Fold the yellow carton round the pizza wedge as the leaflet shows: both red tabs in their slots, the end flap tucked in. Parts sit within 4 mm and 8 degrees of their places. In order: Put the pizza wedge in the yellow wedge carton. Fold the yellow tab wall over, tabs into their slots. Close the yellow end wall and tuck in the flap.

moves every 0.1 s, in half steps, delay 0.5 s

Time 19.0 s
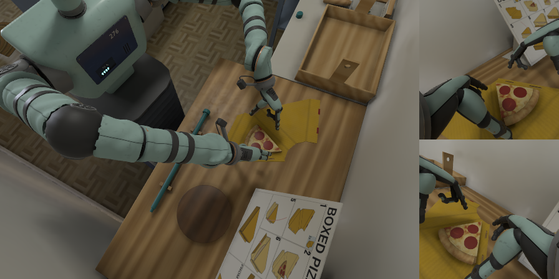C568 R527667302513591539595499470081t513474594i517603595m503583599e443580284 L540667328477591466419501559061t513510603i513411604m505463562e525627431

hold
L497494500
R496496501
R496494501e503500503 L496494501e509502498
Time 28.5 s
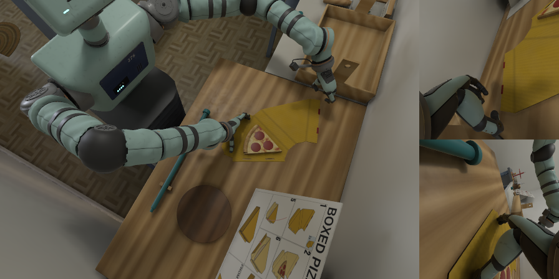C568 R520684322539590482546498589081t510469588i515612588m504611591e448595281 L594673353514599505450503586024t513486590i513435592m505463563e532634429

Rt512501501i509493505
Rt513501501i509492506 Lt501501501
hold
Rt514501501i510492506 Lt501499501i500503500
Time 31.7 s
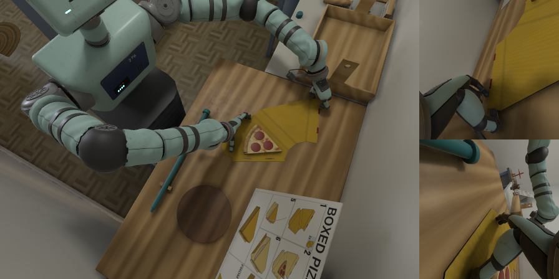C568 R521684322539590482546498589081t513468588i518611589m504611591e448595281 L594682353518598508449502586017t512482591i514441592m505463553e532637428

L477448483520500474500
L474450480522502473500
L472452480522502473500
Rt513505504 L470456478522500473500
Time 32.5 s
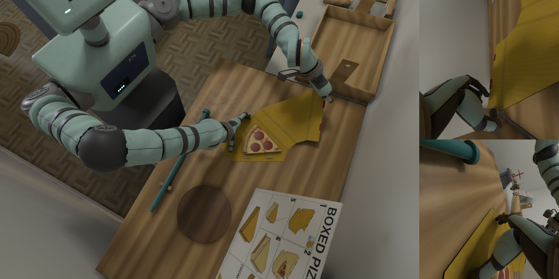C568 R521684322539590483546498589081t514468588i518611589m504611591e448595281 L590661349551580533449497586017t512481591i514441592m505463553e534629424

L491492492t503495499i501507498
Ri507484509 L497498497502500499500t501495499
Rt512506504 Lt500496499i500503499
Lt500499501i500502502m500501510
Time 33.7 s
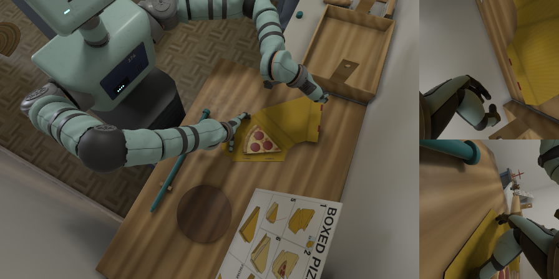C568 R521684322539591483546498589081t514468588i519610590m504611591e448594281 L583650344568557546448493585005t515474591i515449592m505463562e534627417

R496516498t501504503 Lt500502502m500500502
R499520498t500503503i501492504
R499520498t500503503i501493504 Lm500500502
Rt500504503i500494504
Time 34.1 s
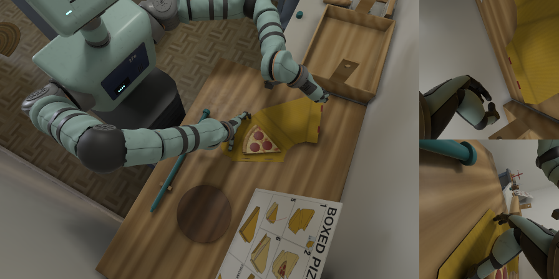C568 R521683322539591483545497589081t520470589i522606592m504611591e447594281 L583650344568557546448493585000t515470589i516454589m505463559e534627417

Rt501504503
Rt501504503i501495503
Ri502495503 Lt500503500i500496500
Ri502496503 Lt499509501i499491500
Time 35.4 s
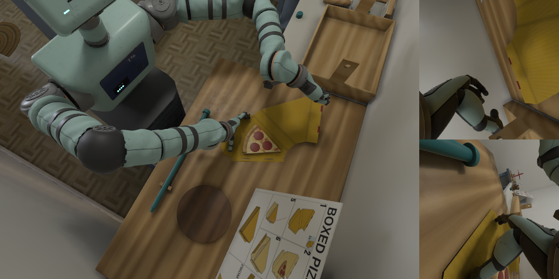C568 R520683322539590483545497589081t514469589i517608591m504611591e448595281 L583650344568557546448493585023t513485591i513435592m505464562e534627417

hold
Rt499503503
Ri503498501
hold
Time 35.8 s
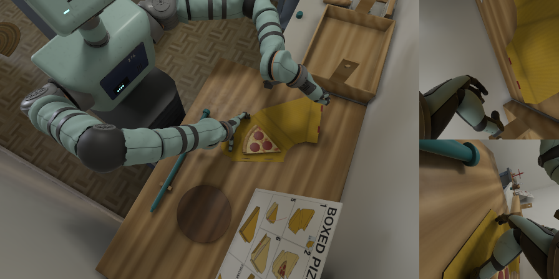C568 R520684322539590482546498589081t513469589i517610590m504611591e448594281 L583650344568557546448493585025t513487591i513435592m505464562e534627417

L502502499
hold
Rt500503502 L502500499
Ri504498502 L502500499
hold
Ri504498502
Rt499503503 L503502500495492507500
L507508502488482516500
L510512502486478520500
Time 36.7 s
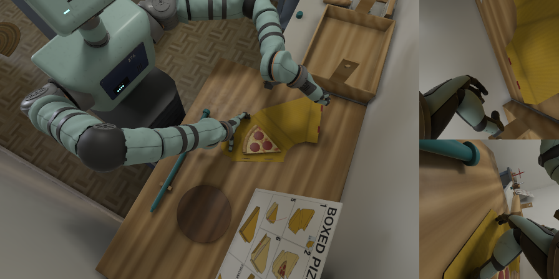C568 R520684322539590482546498589081t513469589i517610590m504611591e448594281 L583650344568557546448493585025t513487591i513435592m505464562e534627417

L511512504484476522500
L511512504484476522500
L511512504484476522500
L511514504484476522500
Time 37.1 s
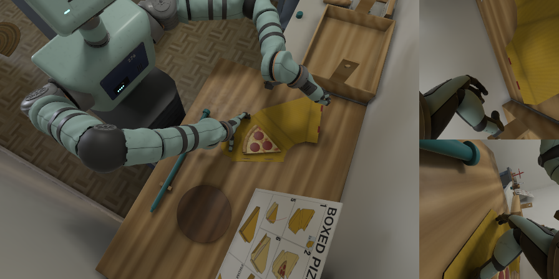C568 R520684322539590482546498589081t513469588i518610589m504611591e448595281 L584651344564561547445494583025t513487591i513435592m505464562e534627415

L511514504483476520500
Rt500503504 L511514504483476520500
L510514505484478522500
Ri504497503 L510514505484478522500
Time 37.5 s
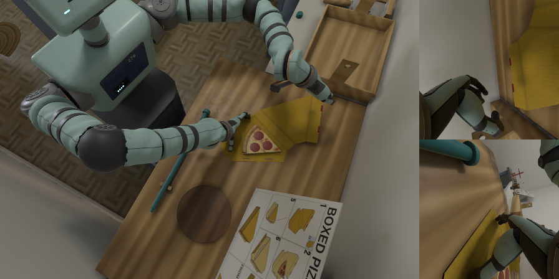C568 R520684322539590482546498589081t513469588i518610589m504611591e448595281 L586654345544576548432493573025t513487591i513435592m505464562e534628412

L511514504484476522500
L512514505484476522500
L511514506483476520500
L511514506483476520500
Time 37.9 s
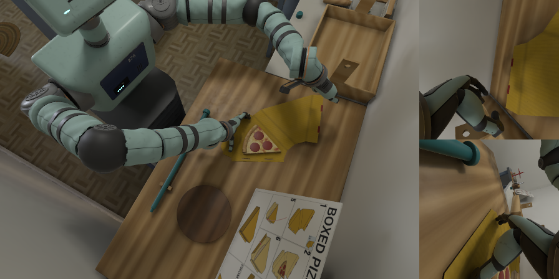C568 R520684322539590482546498589081t513469589i518610589m504611591e448595281 L587658346525586545422490562025t513487591i513435592m505464562e534628410

L511514506484476522500
Rt500503502 L510514505484476522500
Ri504497502 L510516505484476522500
L510522505486478520500
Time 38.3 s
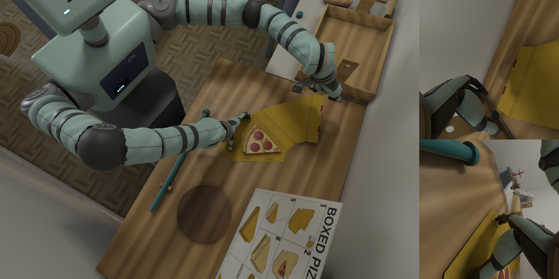C568 R520684322539590482547498588081t513469589i518610590m504611591e448594281 L589662347499594534413482547025t513487591i513435592m505464562e534629407

L510528505486480517500
Ri504496502 L507538502492488515500
L504548502499496511500
L498548501501500507500
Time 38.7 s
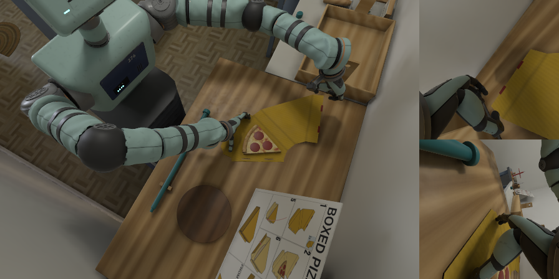C568 R520684322539590482547498588081t513469589i518610590m504611591e448594281 L591665348479596520410473533025t513487591i513435592m505464562e534629404

L493542501503500503500
L484526503
L474510507500500497500
Rt499503504i504496504 L476502505498500489500
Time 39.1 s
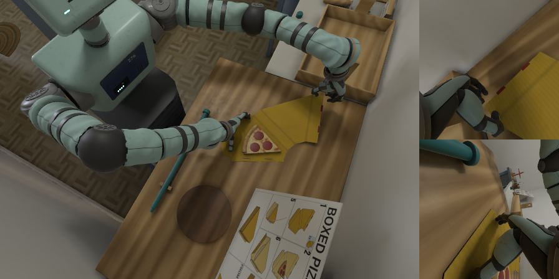C568 R520684322539590482546498589081t513469588i518610589m504611591e448595281 L592673349464593509410463525025t513487591i513435592m505464562e533632400

L481504503496500480500
L487506501498500473500
Rt500503503 L493508498496500469500i500501499
L496508498492502467500e497510542
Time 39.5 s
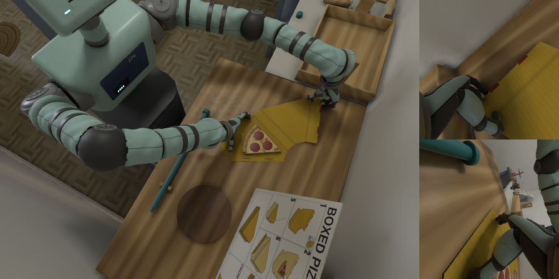C568 R520684322539590482546498589081t513469588i518610589m504611591e448595281 L591680349462592510411460524025t513487591i513435592m505464562e533635401

L497506497485502468500e496510544
Rt501503503 L497502497485500468500
L496498495487500466500i501503498
L493494495488502465500
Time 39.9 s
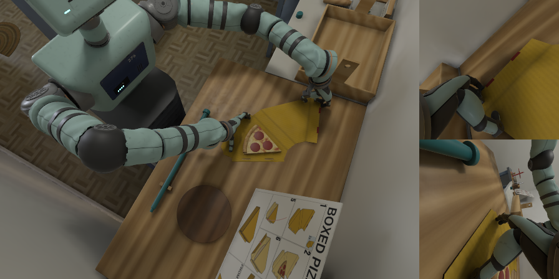C568 R520684322539590482546498589081t512469589i518610590m504611591e448594281 L587682350479597509406477524026t513487591i513433592m505463563e533639415

L489492496490502464500
L482490497490500464500i501503499
L475490498491500465500t502503501
Rt501503503 L467492499493500474500i500502499
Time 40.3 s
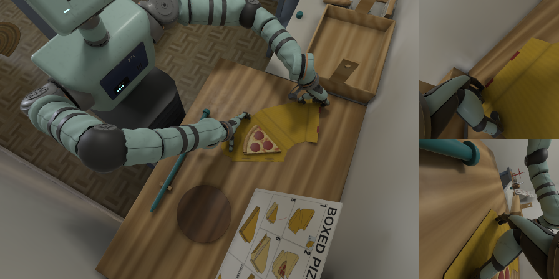C568 R520684322539590482546498589081t512469589i518610590m504611591e448595281 L587683350503600500403503525026t512486590i513433592m505463563e532641424

L462494499495500486500t501501500i501505499m500500499
L462500499501502502500t500495499i501510498m500500498
L466508498506502516500t501489497i503517495m500500497
L472510498510500526500t501485496i503521493m500500497
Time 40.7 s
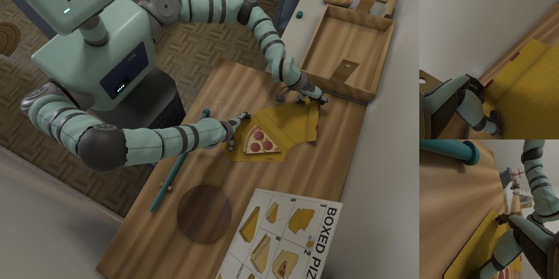C568 R520684322539590482546498589081t512469589i518610590m504611591e448595281 L586681349529596492408530525024t512484590i513432592m505464562e530645431

L477508498510500533500t500506501i500501500m500500499e510484484
L485508498510500536500t499510502m500500503e510482481
L490508498510500536500i498490503
Rt502503503i505496503 L496506498508500525500i499492502
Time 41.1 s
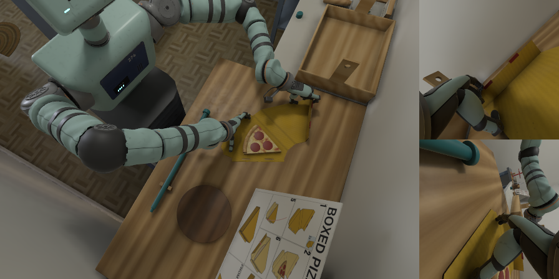C568 R520684322539590482546498589081t513469589i518610590m504611591e448595281 L579680350533594491409535524023t513483590i513431592m505464561e529646433

L499504498
Li499495502
hold
hold
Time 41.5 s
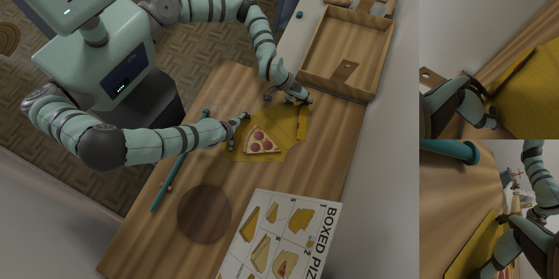C568 R520684322539590482546498589081t512469589i518610590m504611591e448595281 L574682350510599497404510526020t513483590i514437590m506464561e531642430

L506488498i499497502
L510474496
L510464496i500499502
L509458498
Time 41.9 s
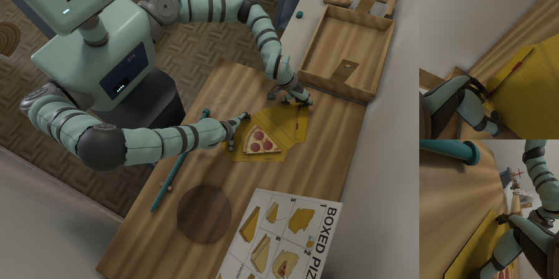C568 R520684322539590482546498589081t512469589i518610590m504611591e448595281 L573683350503600499403503526025t513486590i513434591m505464562e531642429

L510444496i500502500
Rt502503503 L510436496i500503499
L506456498i500504499
Li500503499
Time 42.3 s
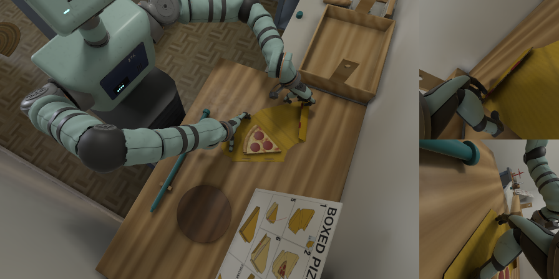C568 R520684322539590482546498589081t513469589i518610590m504611591e448595281 L574678349502600499403502526027t513486590i512430593m505464562e532640428

L502498499i500502499
Li500501499
Ri504495503
hold
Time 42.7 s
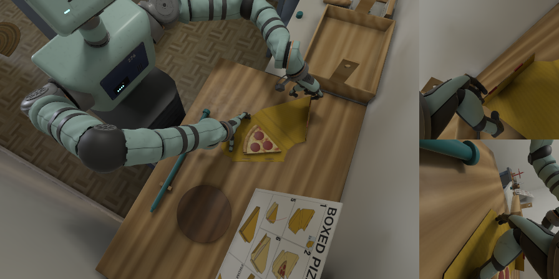C568 R520684322539590482546498589081t513469589i518610590m504611591e448595281 L576667349502600499403502526026t513487590i513432593m505464562e532636427

hold
R497490497i503495504m500498502 L511496504
R495468494t500508507i501492507m500492506 L525494507502500499500
R480458483500494497500t499511508i498489508m500487509 L528490508
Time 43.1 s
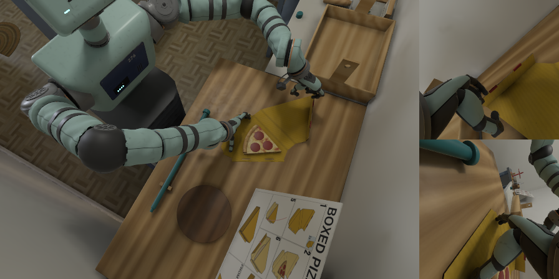C568 R520684322539590482546498589081t513469589i518610590m504611591e448595281 L577667349502600499403502526025t513486590i513435592m505464562e533635427

R459462472502486499500t499510507i497489508m500487509 L525488510500500497500
R445472458504478499500i498489508m500488508 L524488509500500494500
R440482449506476498500i500489506m500488506e451490453 L524490509
R460490463504484499500t500504502i500487505m500488504e472496474 L515496505
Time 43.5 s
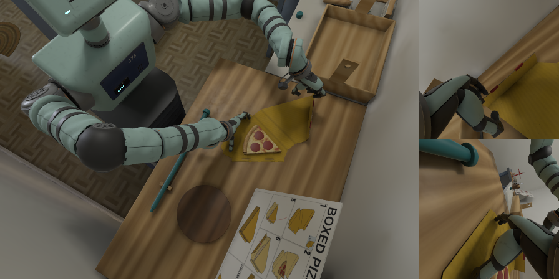C568 R521681321539591482546498589081t514472592i520606593m504609593e447592282 L580667350502600500403502526025t513486590i513435591m505464562e533635427

R487496488503494500500t500505503i500487503m500488502e493502492 L504498502
Rt500507504m500490501e506508500
Rt500507503i500491500m500488500
Rt500509503i500488500m500488500
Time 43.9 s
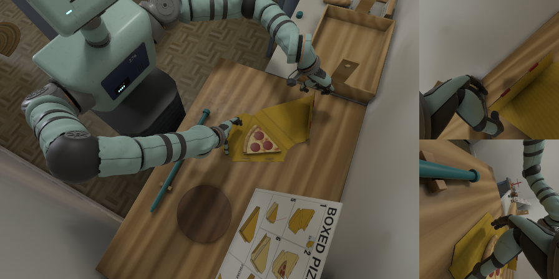C568 R510675313542590490533495594081t513482599i518593602m504593603e436587272 L586665352504600500404504526025t513486590i513435591m505464562e533634426

Rt500512502i500488500m500488500
Rt500511501i500488500m500488500
Rt500513500i500488500m500488500 L496498498
R496498498t500511500i500489500m500489500 L494496500
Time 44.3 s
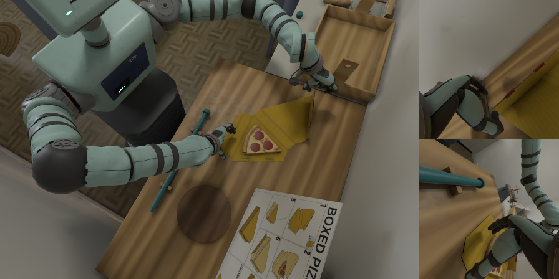C568 R509675312542590492530494595079t513488603i518579605m504579605e435587271 L587665352505600500404504526025t513486590i513435591m505464562e533634426

Rt500511500i500495500m500495500
Rt500511500i500496500m500496500
Rt500511500
Ri500499500m500499500
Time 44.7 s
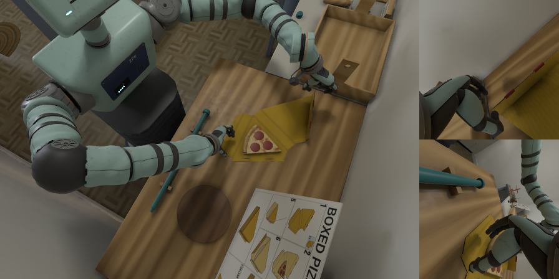C568 R509675312542590492531494595050t513502605i518564605m504564605e435587271 L587665352505600500404504526025t513486590i513435591m505464562e533634426

Rt501511498i500491498m500495499
Rt500501500i500499500m500499500
Rt500503500i500498500m500499500
Ri500504501m499502500
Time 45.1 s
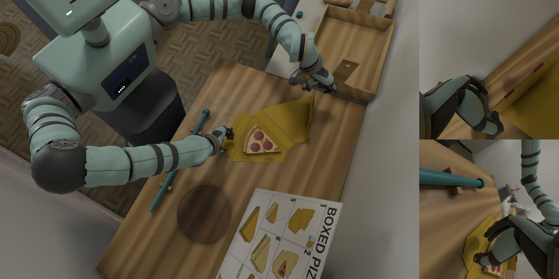C568 R509675312542590492531494595030t513515605i518558605m504558605e435587271 L586665352505600500404504526025t513486590i513435591m505464562e533634427

hold
Rm500501500
hold
hold
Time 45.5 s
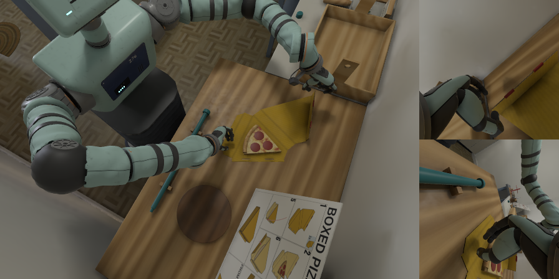C568 R509675312542590492531494595021t513521604i518555605m504556605e435587271 L586665352505600500404504526025t513486590i513435591m505464562e533634427

R498510501
R500522500
R500528500
R500524500
R497514500
R499512498501500502500 L497498500
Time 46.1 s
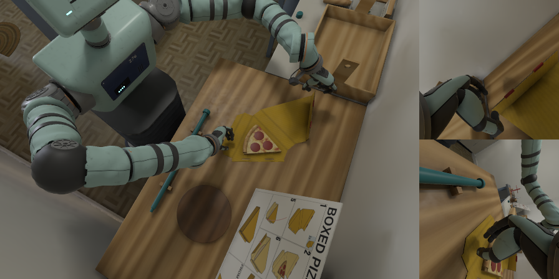C568 R509675312542590492531494595022t513522604i518556605m504557605e435587271 L586665352505600500404504526025t513486590i513435591m505464562e533634427

Rt502499500
hold
R499512498i502501500
R499514498
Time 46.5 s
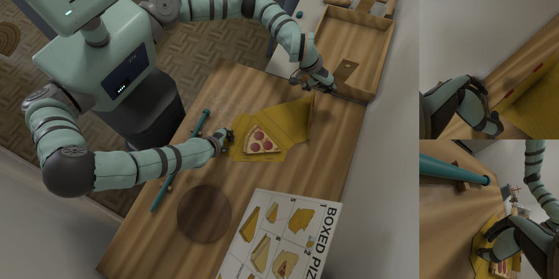C568 R509679312543590492531494595021t511522604i517556605m504557605e436591269 L586665352505600500404505526025t513486590i513435591m505464562e533634426

R499516498t503500501
Ri502502501
Rt504500501
hold
Ri502502501
Rt505500501
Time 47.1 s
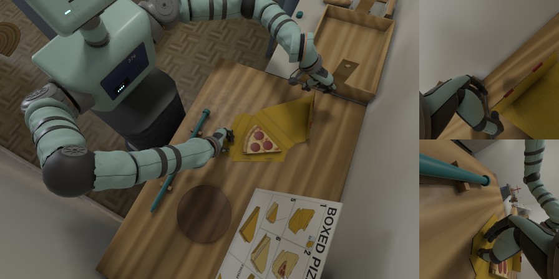C568 R509679312542590493531493595022t511522604i517556605m504557605e437592270 L586665352505600500404504526025t513486590i513435591m505464562e533634426

L500500500502500499500t500498500i500503500
R499518498i502503501 L500518500t501496500i501505500
Rt505499501 L500538500503500497500
Rt506499500 L500542500
L502534499t500498500i500501500
L502518499t500502500i500502500
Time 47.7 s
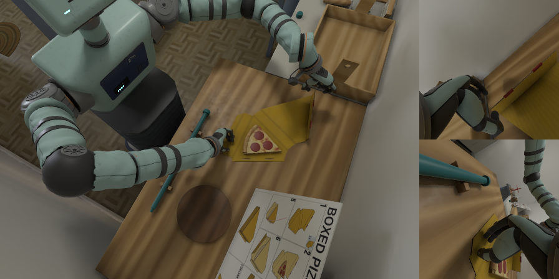C568 R509679312542590493531493595022t511522604i518556605m504557605e437591270 L586665352505600500404505526025t513486590i513435591m505464562e533634426

Ri502503502 Lt500496499i501507498m500500498
Rt507500501 Lt501490497i502512495m500500497
Ri502504502 Lt500499500i499498500m499500500
L500498500t500502501i499494502m500500502
